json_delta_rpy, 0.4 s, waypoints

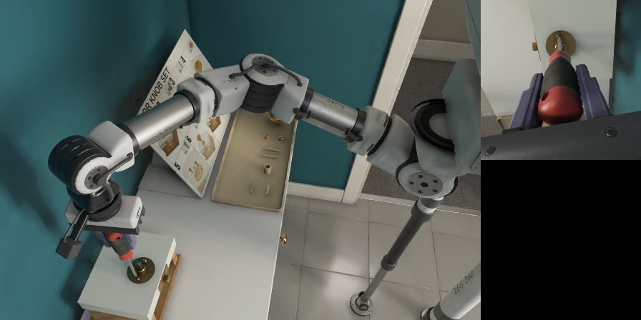R 782 242 284, 2 -3 -100, 100 10 1, 33. Base. Camera 492 546 926, 13 -63 -76, -98 -19 -1

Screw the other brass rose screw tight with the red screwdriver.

{"arm": {"position": {"x": 0.2, "y": 0.9, "z": -2.0}, "rotation": {"roll": 0.2, "pitch": 0.5, "yaw": -52.0}, "grip": 0.22}, "base": {"forward": -0.1, "left": -0.1, "turn_left": 0.0}}
